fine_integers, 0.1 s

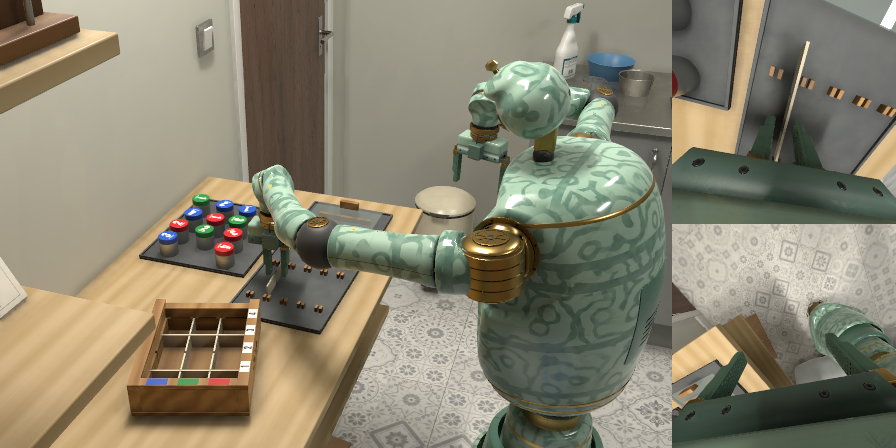R 341 -353 990, 0 0 -100, -100 8 0, 110. L 625 104 885, -1 0 -100, -96 -30 1, 26. Base. Camera -265 1297 1820, 46 -75 -48, -85 -53 1
34097,-35337,99003,-21321,23047,-23,11000,62453,10368,88503,25248,-18622,-141,2569,0,0,0

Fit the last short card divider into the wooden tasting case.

34090,-35313,99012,-21321,23047,-23,11000,62398,10354,88432,25255,-18617,-113,2569,-23,-11,1
